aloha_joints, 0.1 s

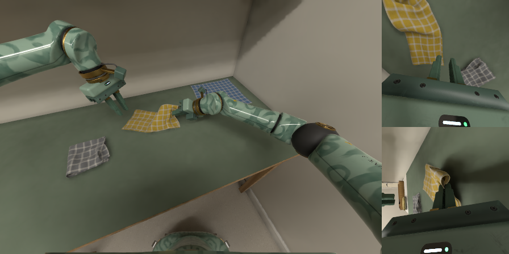R joints 78 20 -78 79 -106 38 25, 620 71 843, 30 78 -54, 35 -62 -70, 2. L joints 110 50 -92 95 -112 107 75, 538 251 939, -4 -15 -99, -91 42 -3, 19. Torso joints 225. Base. Head 0 50. Camera 194 0 1254, 64 0 -77, 0 -100 0
[1.927, 0.881, -1.612, 1.660, -1.946, 1.871, 1.316, 0.17, 1.356, 0.342, -1.362, 1.379, -1.845, 0.662, 0.441, 0.02, 0.225, 0.000, 0.000, 0.000, 0.000, 0.874]

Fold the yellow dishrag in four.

[1.927, 0.881, -1.612, 1.660, -1.946, 1.870, 1.315, 0.17, 1.378, 0.375, -1.368, 1.414, -1.864, 0.717, 0.538, 0.00, 0.225, 0.000, 0.000, 0.000, 0.001, 0.874]
